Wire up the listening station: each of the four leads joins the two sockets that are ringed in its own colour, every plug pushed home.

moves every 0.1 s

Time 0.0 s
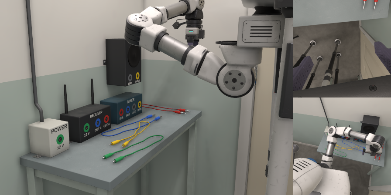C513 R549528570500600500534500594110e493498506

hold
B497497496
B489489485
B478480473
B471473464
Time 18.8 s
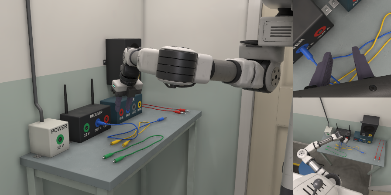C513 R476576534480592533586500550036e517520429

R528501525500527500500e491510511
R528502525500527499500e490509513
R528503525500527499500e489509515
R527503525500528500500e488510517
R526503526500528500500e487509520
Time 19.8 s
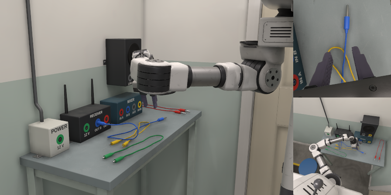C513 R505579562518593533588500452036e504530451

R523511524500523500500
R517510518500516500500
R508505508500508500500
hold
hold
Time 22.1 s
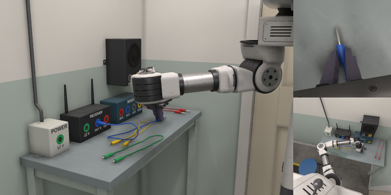C513 R515598573524592530577501436013e501540465

hold
R500492500500492500500
R499484500500484500500
R498481500500478500500
R498483501500475500500e500481493
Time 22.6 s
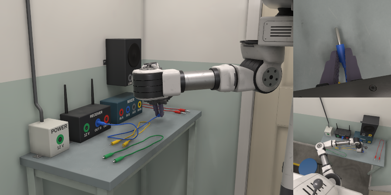C513 R514592573516592535590501457013e501537463

R497485502500473500500
R496485502500472500500
R494485503500472500500
R493487503500473500500
R492488504500473499500e500482508
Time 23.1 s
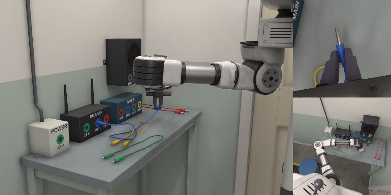C513 R512584575497592538600501507013e501528462

R491488504500472499500
R490489504500472500500
R488492505500472501500
R487494506500472500500
R486496505500472500500e499488519
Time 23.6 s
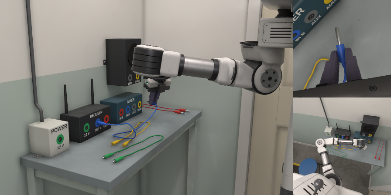C513 R506580577480592533586500552013e501520469

R486498504500472500500
R485500504500472500500
R485504503500473500500
R485505502500476500500e499499516
R491503501500486500500e500497510
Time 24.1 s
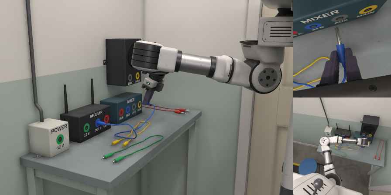C513 R498581579467592518548500588013e500518479

R497501500
hold
R501500500500500500500
hold
R500500500
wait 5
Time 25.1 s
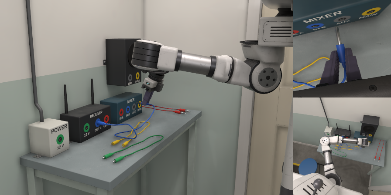C513 R497581579466592518547500588013e500517480

R494507490
R489513481500499500500
R487513481
R489511485
R489508491
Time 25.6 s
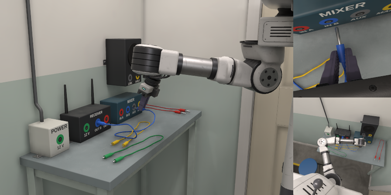C513 R492586572466592518546500589013e500521473

R489505496e501499496
R492502500e500499498
R495500502e500499502
R494500503
R493500503
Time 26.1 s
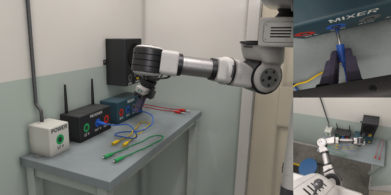C513 R488587571466592517546500589013e500521472

R491500505
R489500506
R487500507
R486500507
R486500507501500502500
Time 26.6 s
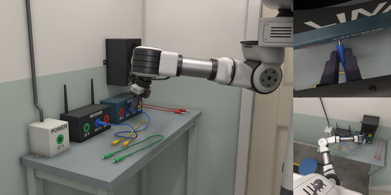C513 R483587574467593517546500589013e500522475

R485501508502500503500
R489500506
R490500505
R494500503502500502500
R497500501501500501500e500498498
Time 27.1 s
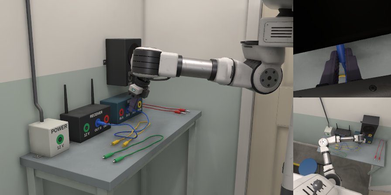C513 R482587575466593517546500589013e500523475

R498500501e500497499
R498500501e500499500
Re500500500
hold
R498500501501500501523
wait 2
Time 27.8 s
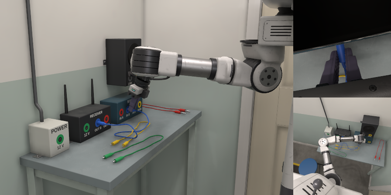C513 R482587575466592518546500589013e500522475

hold
hold
hold
R501498499
R505489498
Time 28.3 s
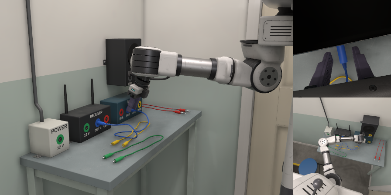C513 R482587575465592518546500589036e500522475

R511479496500502500500
R518477496500512500500e504486488
R523481498499524500500
R525487500499531500500
R526491502500534499500
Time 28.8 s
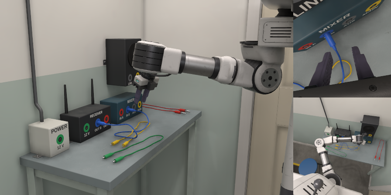C513 R493577574474592529575501566036e501518468

R527495504500535499500e501506487
R527497506500535500500e500507492
R527499507500535500500e499510497
R527500507500535500500e499511500
R526500508500535500500
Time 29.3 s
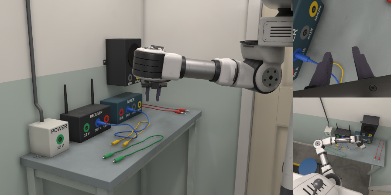C513 R507576577497592538600501507036e501522464

R526500509500535500500
R526500510500535500500
R525501511499535500500e496510520
R525501512499535500500e496509523
R525502512500535500500e498509527
